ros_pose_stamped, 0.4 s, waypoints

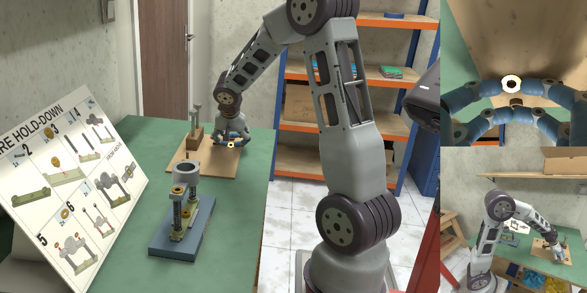R 649 -457 21, 2 -51 -86, 100 4 0, 18, tips 18 -19 131, 18 15 131, -18 6 131, -18 -8 131. Base. Camera 491 690 533, 15 -90 -42, -98 -18 3
pose: {position: {x: 0.6487, y: -0.4574, z: 0.0209}, orientation: {x: 0.669, y: 0.694, z: -0.184, w: 0.193}}
gripper: {position: 0.0178}
thumb: {thumb_x: 0.0184, thumb_y: -0.0187, thumb_z: 0.1306}
index: {index_x: 0.0184, index_y: 0.0150, index_z: 0.1308}
middle: {middle_x: -0.0184, middle_y: 0.0059, middle_z: 0.1315}
ring: {ring_x: -0.0184, ring_y: -0.0080, ring_z: 0.1313}
base: {forward: 0.0000, left: 0.0000, turn_left: 0.000}

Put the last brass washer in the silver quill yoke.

pose: {position: {x: 0.6485, y: -0.4573, z: 0.0291}, orientation: {x: 0.669, y: 0.694, z: -0.185, w: 0.193}}
gripper: {position: 0.0015}
thumb: {thumb_x: 0.0184, thumb_y: -0.0116, thumb_z: 0.1288}
index: {index_x: 0.0184, index_y: 0.0079, index_z: 0.1276}
middle: {middle_x: -0.0184, middle_y: -0.0001, middle_z: 0.1274}
ring: {ring_x: -0.0184, ring_y: -0.0036, ring_z: 0.1273}
